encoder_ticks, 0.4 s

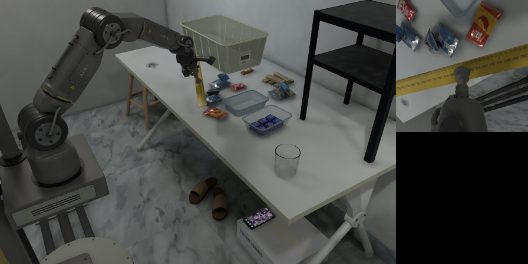R joints -7 40 13 82 -14 35 56, 675 171 153, 41 12 -91, -46 -83 -31, 0. Torso joints 373. Base. Camera 61 -972 762, 39 74 -55, 87 -49 -5
1971,2499,2195,2979,1892,2443,2690,0,373,0,0,2048

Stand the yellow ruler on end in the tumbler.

2028,2438,2144,3030,1935,2371,2761,0,373,0,0,2048
